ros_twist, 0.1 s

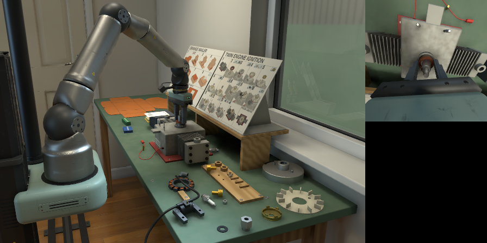R 505 293 136, 0 1 -100, -28 96 0, 39. Base. Camera 42 -991 539, 33 90 -29, 94 -35 0

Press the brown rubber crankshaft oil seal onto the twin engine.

twist: {linear: {x: 0.000, y: 0.000, z: 0.000}, angular: {x: 0.00, y: 0.00, z: 0.00}}
gripper: {position: 0.032}
cmd_vel: {linear: {x: 0.000, y: 0.000}, angular: {z: 0.00}}
